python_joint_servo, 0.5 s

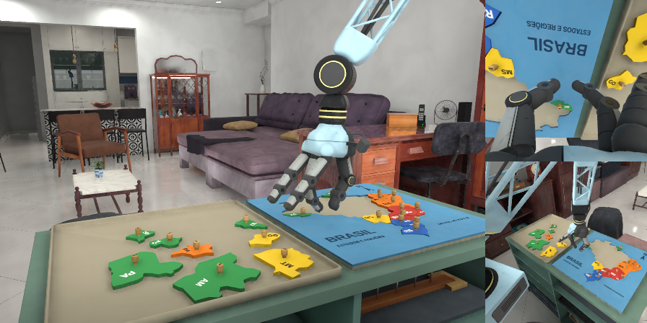R joints 48 45 38 121 -49 31 -52, 587 -143 75, 1 6 -100, 23 97 6, 21, tips 0 -23 176, 30 124 157, 0 21 178, -30 124 157. Torso joints 537. Base. Camera 102 550 326, 73 -66 -19, -67 -74 -1
arm.servo_j([0.844, 0.791, 0.671, 2.106, -0.848, 0.544, -0.899])
arm.gripper.move(0.021)
arm.move_thumb(0.000, -0.023, 0.176)
arm.move_index(0.030, 0.124, 0.157)
arm.move_middle(0.000, 0.021, 0.178)
arm.move_ring(-0.030, 0.124, 0.157)
torso.move(0.537)
base.move(0.000, 0.000, 0.000)

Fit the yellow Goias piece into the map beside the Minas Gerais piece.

arm.servo_j([0.607, 0.800, 0.633, 2.066, -0.832, 0.531, -0.637])
arm.gripper.move(0.022)
arm.move_thumb(0.000, -0.024, 0.176)
